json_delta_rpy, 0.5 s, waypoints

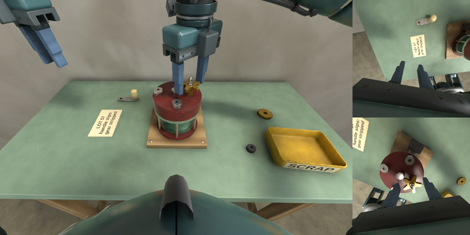R 405 -32 169, 0 -1 -100, 65 -76 0, 60. L 428 276 216, 0 0 -100, -40 -92 0, 34. Base. Head 0 46. Camera 110 0 355, 70 0 -72, 0 -100 0

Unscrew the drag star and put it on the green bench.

{"right": {"position": {"x": 1.2, "y": -1.2, "z": -0.2}, "rotation": {"roll": 0.3, "pitch": -0.3, "yaw": -63.6}}, "left": {"position": {"x": -0.1, "y": -0.1, "z": -0.2}}, "base": {"forward": 0.3, "left": 0.0, "turn_left": 0.0}, "head": {"pan": -0.1, "tilt": -0.1}}
